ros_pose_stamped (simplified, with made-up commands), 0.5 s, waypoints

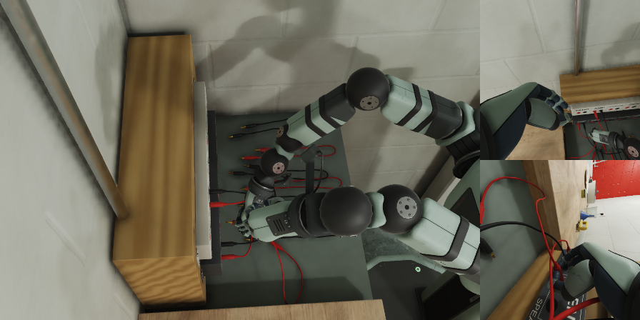R 620 -125 152, 56 -3 -83, 5 100 0, 2, tips 15 28 90, 15 47 92, 5 38 52, -8 36 47. L 586 26 587, 4 -61 -79, -92 -33 20, 9, tips 13 -29 105, 18 -50 105, 3 -50 105, -10 -51 102. Base. Camera 639 380 1363, -2 -50 -87, -100 6 -1
right_pose: {position: {x: 0.6202, y: -0.1246, z: 0.1523}, orientation: {x: 0.026, y: 0.956, z: -0.007, w: 0.291}}
right_gripper: {position: 0.0024}
right_thumb: {thumb_x: 0.0149, thumb_y: 0.0279, thumb_z: 0.0900}
right_index: {index_x: 0.0153, index_y: 0.0474, index_z: 0.0918}
right_middle: {middle_x: 0.0052, middle_y: 0.0384, middle_z: 0.0522}
right_ring: {ring_x: -0.0084, ring_y: 0.0361, ring_z: 0.0468}
left_pose: {position: {x: 0.5860, y: 0.0261, z: 0.5870}, orientation: {x: 0.793, y: -0.517, z: 0.195, w: 0.256}}
left_gripper: {position: 0.0085}
left_thumb: {thumb_x: 0.0128, thumb_y: -0.0288, thumb_z: 0.1045}
left_index: {index_x: 0.0177, index_y: -0.0500, index_z: 0.1051}
left_middle: {middle_x: 0.0035, middle_y: -0.0498, middle_z: 0.1052}
left_ring: {ring_x: -0.0105, ring_y: -0.0506, ring_z: 0.1023}
base: {forward: 0.0000, left: 0.0000, turn_left: 0.000}

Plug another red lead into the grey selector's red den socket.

right_pose: {position: {x: 0.6258, y: -0.1260, z: 0.1412}, orientation: {x: 0.005, y: 0.956, z: -0.001, w: 0.293}}
right_gripper: {position: 0.0000}
right_thumb: {thumb_x: 0.0159, thumb_y: 0.0338, thumb_z: 0.0880}
right_index: {index_x: 0.0163, index_y: 0.0424, index_z: 0.0888}
right_middle: {middle_x: 0.0052, middle_y: 0.0384, middle_z: 0.0521}
right_ring: {ring_x: -0.0084, ring_y: 0.0358, ring_z: 0.0470}
left_pose: {position: {x: 0.5853, y: 0.0263, z: 0.5873}, orientation: {x: 0.793, y: -0.517, z: 0.195, w: 0.257}}
left_gripper: {position: 0.0089}
left_thumb: {thumb_x: 0.0128, thumb_y: -0.0284, thumb_z: 0.1046}
left_index: {index_x: 0.0176, index_y: -0.0506, index_z: 0.1055}
left_middle: {middle_x: 0.0035, middle_y: -0.0500, middle_z: 0.1053}
left_ring: {ring_x: -0.0105, ring_y: -0.0512, ring_z: 0.1023}
